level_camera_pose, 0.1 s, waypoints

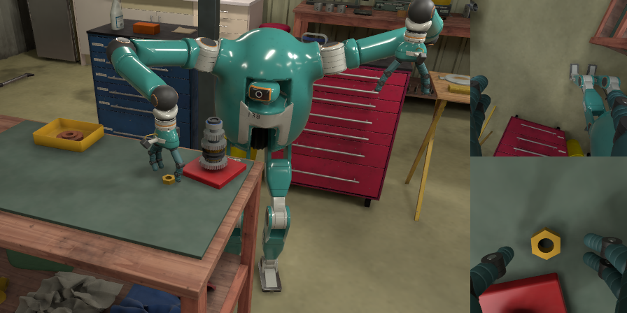R -177 651 1092, 0 100 0, -73 0 69, 77, tips 0 -48 145, 12 46 146, -12 47 146. L 546 420 1268, 0 100 1, -100 0 0, 126, tips 0 75 145, 12 -74 147, -12 -74 147. Base. Camera 698, 2 48 88, 100 -4 0
R456663523500600500427500569077t500500500i500500500m500500500 L636605567500600501400500500126t500500500i500500500m500500500 B500500500

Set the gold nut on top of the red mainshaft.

R456663523501600500428501569073t500505500i500496500m500496500 L637605567500600500400500499126
